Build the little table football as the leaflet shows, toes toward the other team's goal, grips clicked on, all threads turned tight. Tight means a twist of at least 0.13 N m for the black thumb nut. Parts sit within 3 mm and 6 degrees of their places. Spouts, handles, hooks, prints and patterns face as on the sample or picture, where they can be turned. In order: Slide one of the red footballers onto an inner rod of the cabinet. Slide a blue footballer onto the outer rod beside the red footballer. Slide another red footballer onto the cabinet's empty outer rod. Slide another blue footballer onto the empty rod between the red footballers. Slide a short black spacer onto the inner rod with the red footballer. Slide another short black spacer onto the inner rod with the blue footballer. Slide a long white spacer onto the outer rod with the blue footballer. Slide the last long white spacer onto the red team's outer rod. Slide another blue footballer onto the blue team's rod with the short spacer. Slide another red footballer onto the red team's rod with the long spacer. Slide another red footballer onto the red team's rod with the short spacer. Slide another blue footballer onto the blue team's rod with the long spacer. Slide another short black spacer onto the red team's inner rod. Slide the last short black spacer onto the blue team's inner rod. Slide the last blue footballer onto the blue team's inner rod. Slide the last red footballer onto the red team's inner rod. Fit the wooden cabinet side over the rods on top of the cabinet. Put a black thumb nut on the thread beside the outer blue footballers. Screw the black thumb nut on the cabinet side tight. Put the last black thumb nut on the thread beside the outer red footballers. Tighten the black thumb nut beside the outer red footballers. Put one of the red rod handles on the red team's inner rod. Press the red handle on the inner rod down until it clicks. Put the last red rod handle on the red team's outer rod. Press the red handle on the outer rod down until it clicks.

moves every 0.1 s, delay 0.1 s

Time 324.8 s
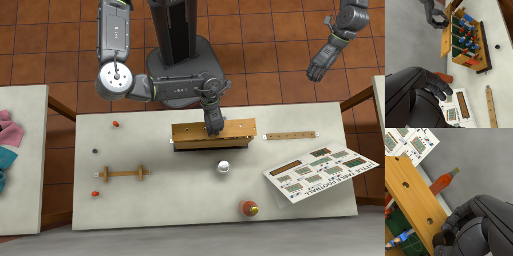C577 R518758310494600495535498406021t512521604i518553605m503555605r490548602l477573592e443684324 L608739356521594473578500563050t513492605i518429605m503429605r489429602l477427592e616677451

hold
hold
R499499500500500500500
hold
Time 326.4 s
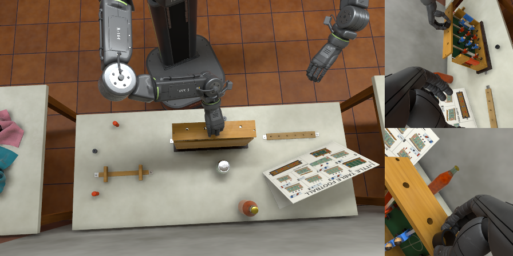C577 R518760310493600494532497405021t512521604i518553605m503555605r490548602l477573592e445685324 L608739356521594473578500563050t513492605i518429605m503429605r489429602l477427592e616677451

R499505501
R499505501e503500500
R499505500
R499506500
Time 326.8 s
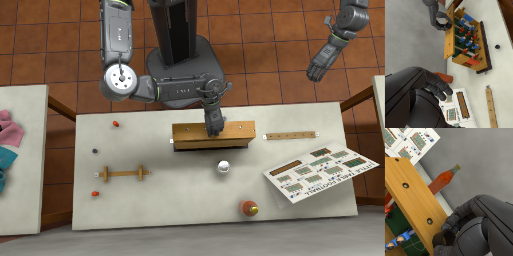C577 R518763310494600494532496405021t513521604i518553605m503555605r490548602l477573592e445686324 L608739355521594473578500563050t513492605i518429605m503429605r489429602l477427592e616677451

R499506500
R498506501
R498505501
R498505501
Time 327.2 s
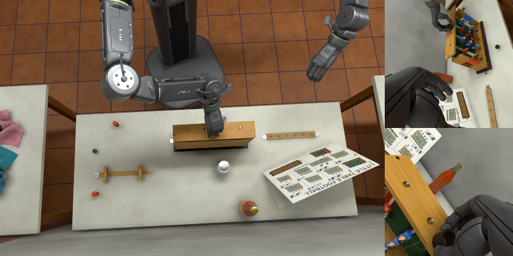C577 R518765310494600494532496405021t512521604i518553605m503555605r490548602l477573592e446687324 L608739355521594473578500563050t513492605i518429605m503429605r489429602l477427592e616677451

R499505501
R499505501
R499506501
R499506500
